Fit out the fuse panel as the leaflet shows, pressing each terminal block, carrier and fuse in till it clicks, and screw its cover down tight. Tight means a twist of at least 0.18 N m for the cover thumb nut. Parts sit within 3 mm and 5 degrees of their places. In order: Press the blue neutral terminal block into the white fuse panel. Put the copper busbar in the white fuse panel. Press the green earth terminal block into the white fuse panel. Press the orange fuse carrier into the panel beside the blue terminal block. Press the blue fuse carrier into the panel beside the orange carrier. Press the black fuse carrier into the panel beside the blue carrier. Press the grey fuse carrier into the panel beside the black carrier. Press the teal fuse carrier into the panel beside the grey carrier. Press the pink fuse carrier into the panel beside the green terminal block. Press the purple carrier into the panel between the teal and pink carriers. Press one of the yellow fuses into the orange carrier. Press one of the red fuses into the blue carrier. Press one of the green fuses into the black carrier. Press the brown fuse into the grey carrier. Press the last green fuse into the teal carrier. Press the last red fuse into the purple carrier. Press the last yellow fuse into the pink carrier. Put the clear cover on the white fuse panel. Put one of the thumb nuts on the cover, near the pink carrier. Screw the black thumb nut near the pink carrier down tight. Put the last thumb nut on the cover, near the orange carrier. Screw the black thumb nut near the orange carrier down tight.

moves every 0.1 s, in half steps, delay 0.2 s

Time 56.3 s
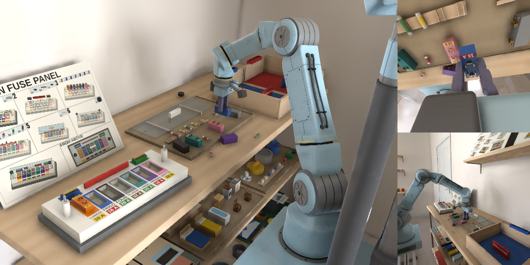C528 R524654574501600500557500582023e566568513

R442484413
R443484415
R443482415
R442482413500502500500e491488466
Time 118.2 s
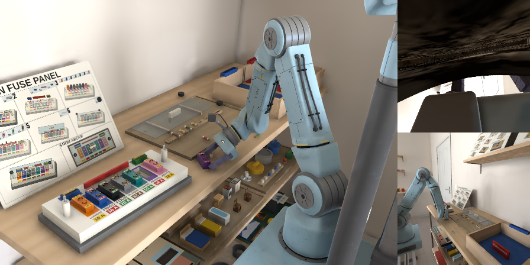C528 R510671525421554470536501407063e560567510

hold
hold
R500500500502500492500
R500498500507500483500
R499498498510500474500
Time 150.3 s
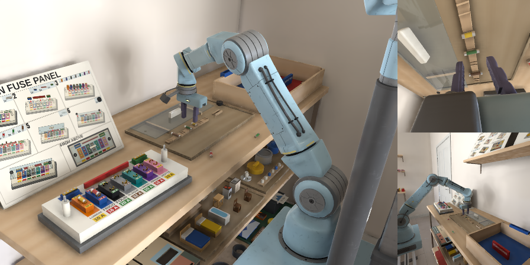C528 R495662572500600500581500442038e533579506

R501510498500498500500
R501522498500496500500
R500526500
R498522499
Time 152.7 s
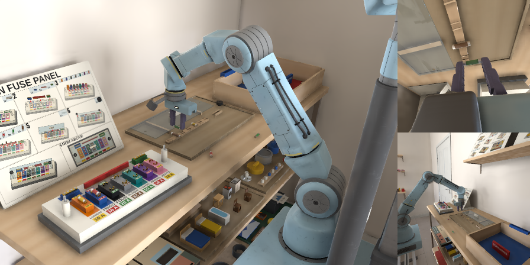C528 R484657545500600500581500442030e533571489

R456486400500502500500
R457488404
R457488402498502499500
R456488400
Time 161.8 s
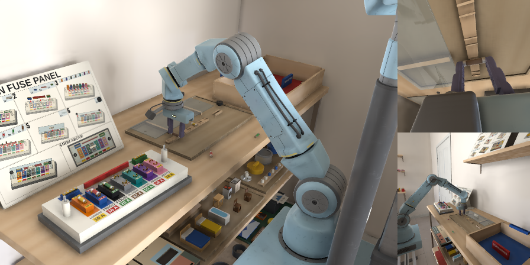C528 R484668557501600500582500443037e528578499

R499476498
R495454488
R485454456500502500500
R472464423
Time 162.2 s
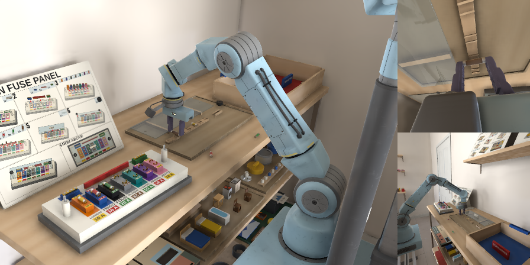C528 R484663556500600501582500443036e529576497

R465474405500502500500
R465482403
R463484402500502500500
R462484400500504500500
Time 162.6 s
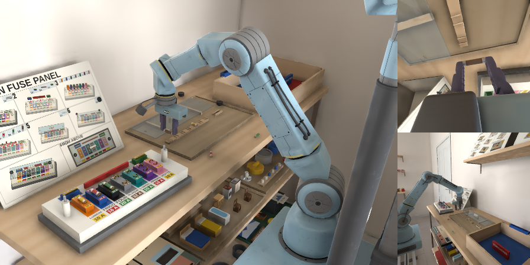C528 R477657537500600501581500442036e531571485

R462484400
R463484402500502500500
R463484402
R463484402498502499500
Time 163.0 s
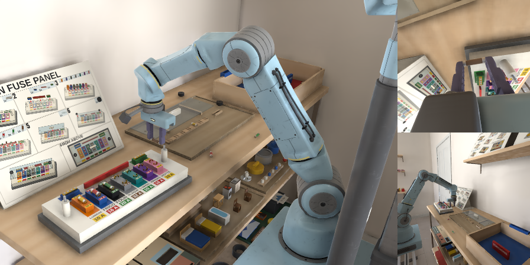C528 R469653515500600501580500440036e532568473

R463484402498504499500
R463484402
R462484400500502500500
R463486402500502500500
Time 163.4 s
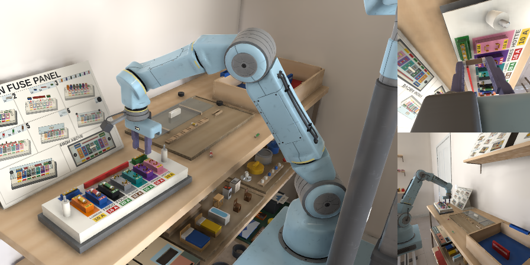C528 R461649493501600501579500438036e531568464

R466494407500502500500
R471504421500502500500
R481518451
R494528486
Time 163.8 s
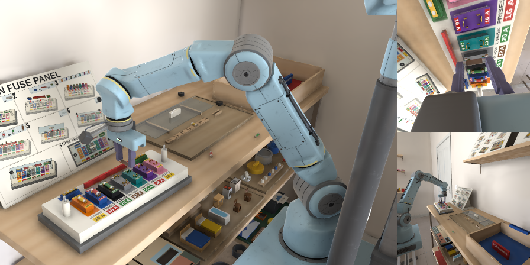C528 R453648473501600501578500437036e529570455

R499524502
R500518500
hold
hold
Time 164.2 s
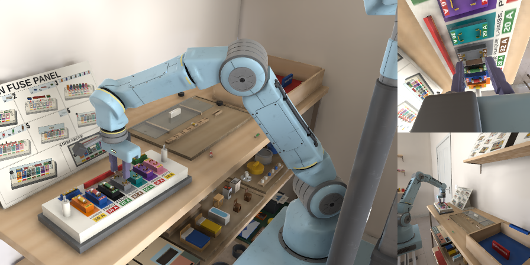C528 R452653471501600501578500437036e527571454

R499500502
hold
hold
hold
hold
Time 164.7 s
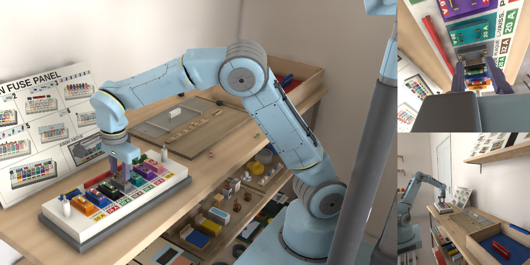C528 R452654471501600501578500437036e526572454

R502502501
R502506501
R500510500
R500512500
R500510500
hold
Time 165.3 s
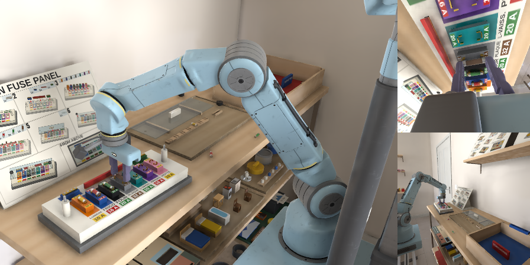C528 R452655471501600500578500437036e526572455

R500510500
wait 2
R499510502
R498508501
hold
R498508501
hold
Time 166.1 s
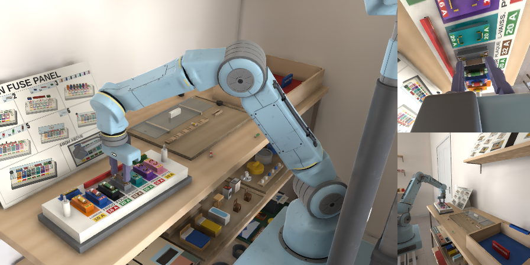C528 R452655471501600500578499437037e526572455

hold
R499520502
R499530502
R500526500
R500522500
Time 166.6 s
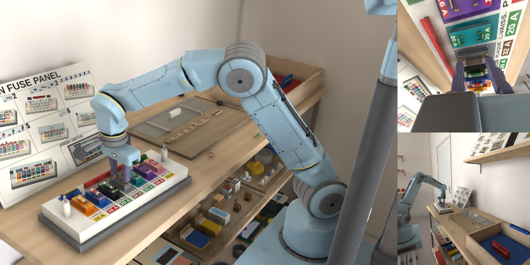C528 R452656471501600500578500437037e525572455

R500512500
R500500500
R500498500
hold
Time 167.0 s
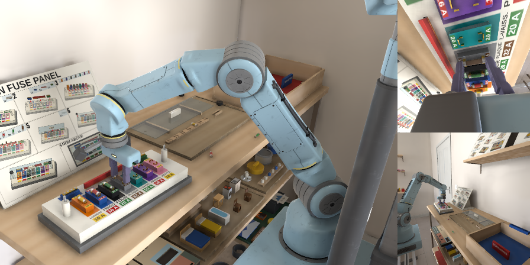C528 R452656471501600500578499437036e525572455

hold
R497498503500500500510
R496498505500500500508
R497500503
hold
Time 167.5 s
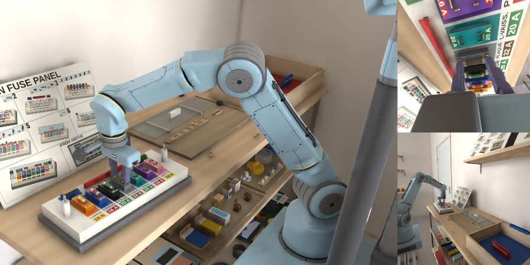C528 R452656471501600500578499437041e525572455

hold
hold
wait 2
R500474500
R501448502
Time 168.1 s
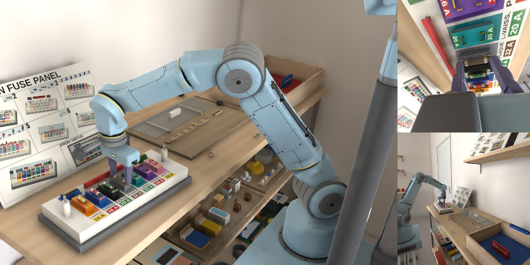C528 R452656472501600500578500437045e525573455

R516430515
R533430530500498500471
R556456551
R573490566500498500500
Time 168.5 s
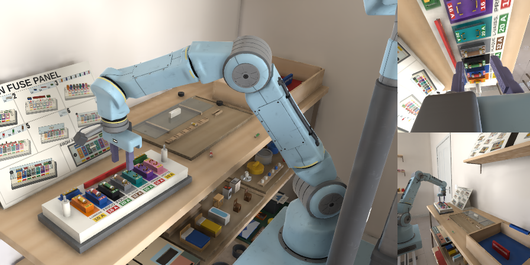C528 R455642475501600500578500438044e532568457

R581510573500496500500
R581514573
R581514575501498498500
R579514572501498498500
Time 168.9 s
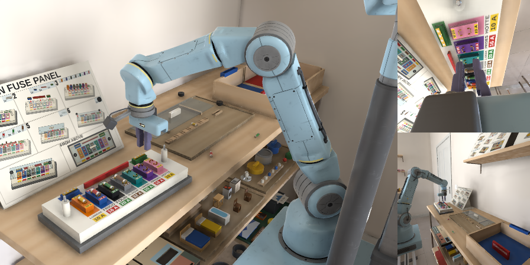C528 R472642490500600500580500439016e544561463

R581514573500496500500
R583514574
R581514573500498500500
R577514572500496500500
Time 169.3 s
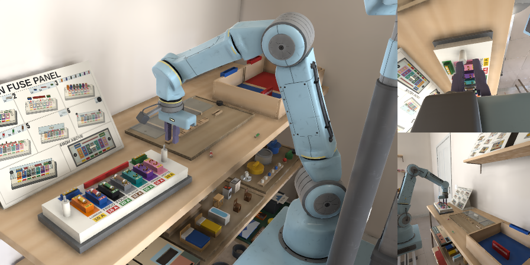C528 R490645507500600500581500441016e553557468

R579514572
R579514572501498498500
R579512572501496498500
R581514575
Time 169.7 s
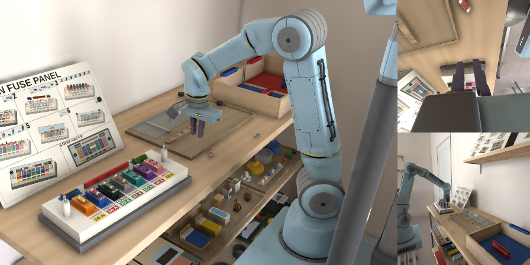C528 R508648523500600500582500443016e559556473

R579514572500498500500
R579514572502498501500
R579514572502498501500
R579514572500496500500
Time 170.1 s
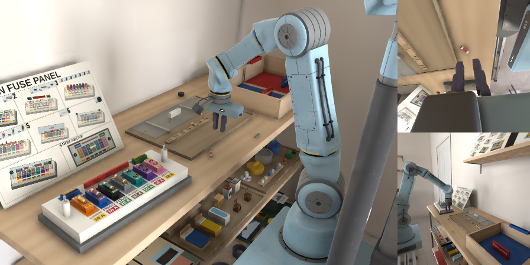C528 R526651539500600500584500445016e561556479

R581514575
R581512575500498500500
R581512573500498500500
R576516569500496500500
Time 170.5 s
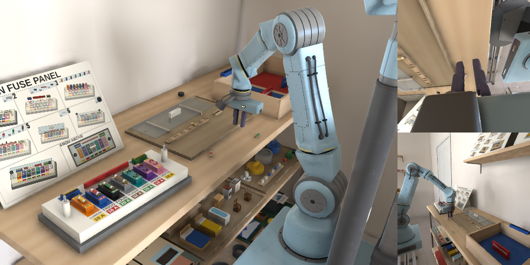C528 R544654556500600500585500447016e560559489

R565530558
R546544544
R523548523502500499500
R510546509
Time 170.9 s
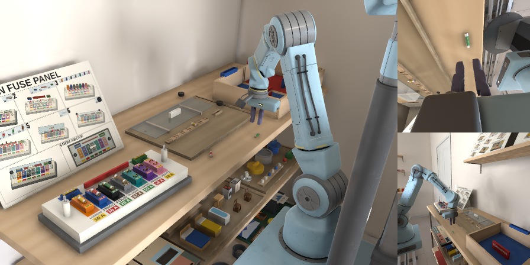C528 R558661568500600499586500449016e560563501

R502526501e486510513
R500508500500500500500
hold
hold
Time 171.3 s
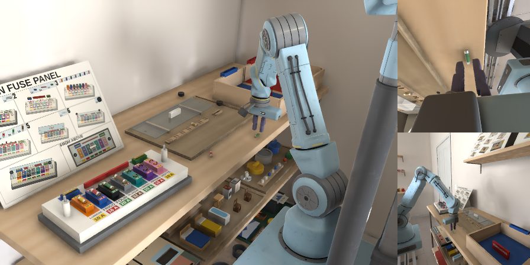C528 R559667569500600500586500449016e557565505

R502510501500502500500
R502522499500504500500
R502526499
R501522498
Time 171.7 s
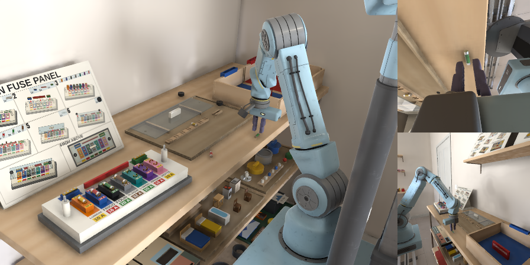C528 R559669569500600500585500448016e557566506

R502514499
hold
hold
R500500500500500500484
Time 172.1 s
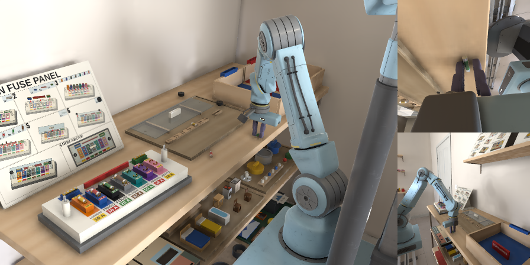C528 R560673569500600500585500447016e556567508

hold
hold
hold
hold
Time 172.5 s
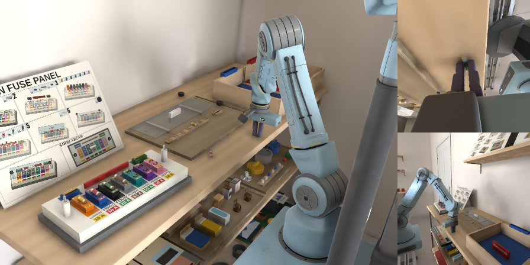C528 R560673569500600500585500447007e556567507

hold
hold
hold
R499478498
R492456491500496500500
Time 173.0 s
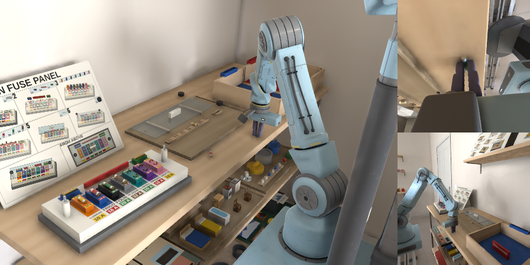C528 R560673569500600500585500447007e556567507

R469450470500486500500
R444458447498476499500
R432468433498472499500
R430476432500470500500
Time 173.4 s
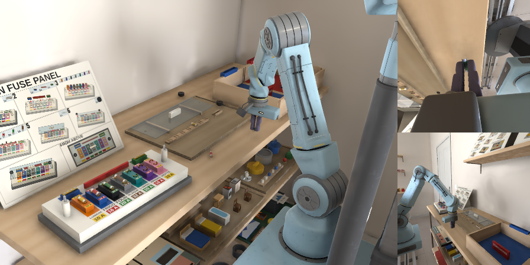C528 R555664565500600500589500454007e558564501

R428478432500468500500
R427478429500468500500
R425478429500468500500
R429478430500470500500
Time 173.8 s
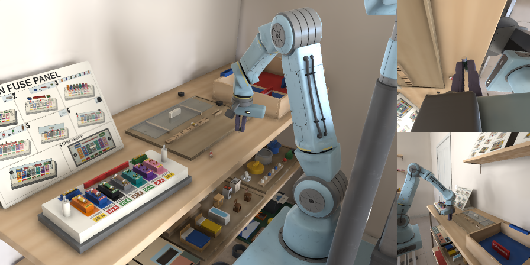C528 R537658547500600500598500479007e561558486

R429478430500470500500
R427478429498470499500
R427478434498470499500
R428478432499468502500
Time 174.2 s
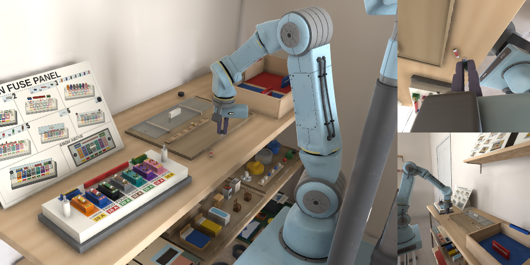C528 R520653531501600500600499502007e562556478

R429478430499468502500
R427478429500468500500
R426478431500470500500
R425476429500470500500
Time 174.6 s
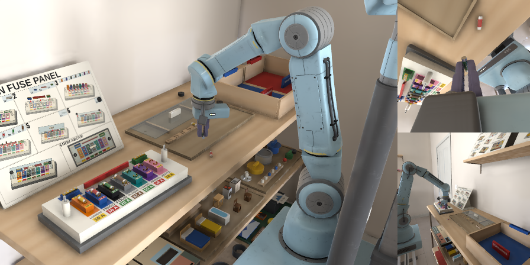C528 R507648518500600500597500523007e562555474

R426478431500468500500
R426478431499468502500
R427478429499468502500
R427476429500468500500
